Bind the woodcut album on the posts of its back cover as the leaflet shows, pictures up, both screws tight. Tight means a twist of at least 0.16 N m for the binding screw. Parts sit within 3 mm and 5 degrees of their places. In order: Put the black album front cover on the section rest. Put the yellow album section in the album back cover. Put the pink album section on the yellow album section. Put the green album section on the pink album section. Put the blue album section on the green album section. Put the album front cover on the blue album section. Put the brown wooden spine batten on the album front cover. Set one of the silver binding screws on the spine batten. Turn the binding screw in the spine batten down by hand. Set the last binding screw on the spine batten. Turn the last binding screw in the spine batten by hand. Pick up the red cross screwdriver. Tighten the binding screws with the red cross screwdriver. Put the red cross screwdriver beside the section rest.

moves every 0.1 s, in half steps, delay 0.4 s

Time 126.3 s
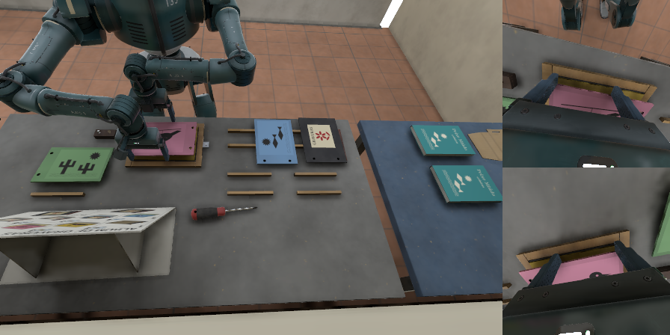C559 R429672358502600501400502497100e355622375 L427672400502600500600498503100e501621411

R502506509 L502506490
R500510510 L502510490
R499516508 L502516490
R499522508 L502520490
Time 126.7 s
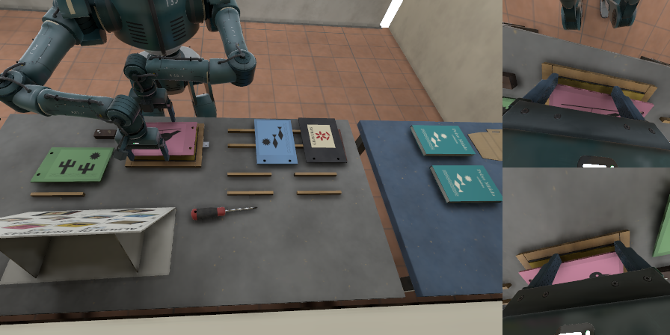C559 R429672358502600501400502497100e355622375 L427672400502600499600498503100e501621411

R499520508 L502518490
R501514507 L504512492
R501510507 L504512492
hold
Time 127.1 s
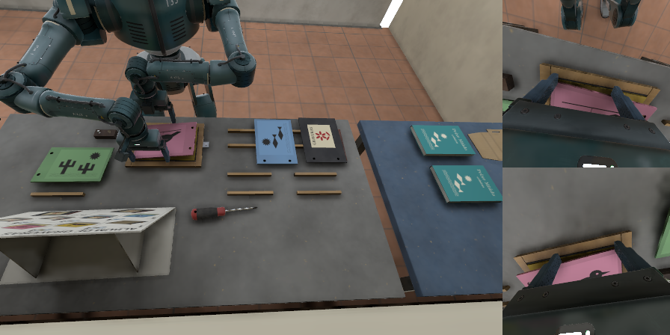C559 R429674358502600501400502497100e355623375 L427675400501600499600499504100e501622411

hold
R499508506 L503510495
R501508502 L503508497
R502508496 L503508503
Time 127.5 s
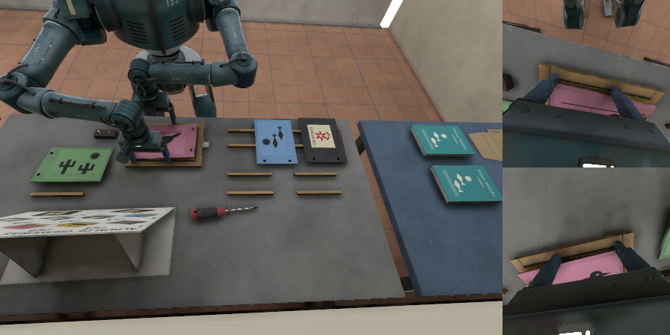C559 R429676358501600501400501498100e356624375 L426676400499600498600501504100e502623412

R502506490 L503508510
R501500486 L501502514
R501488489 L499486508
R501466494 L499466506500502497500
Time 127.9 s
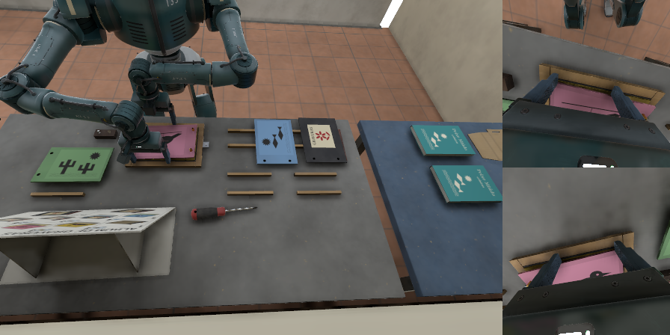C559 R429676358500600502400500498100e356624375 L426676400499600498600502504100e502623412

R497454497499502498500 L504454502500504497500
R491452495500516500500 L517452496500516500500e516466500
R482456494500534500500e484476500 L536458491502534499500
R471472496500556500500e474482503 L562472480502556499500
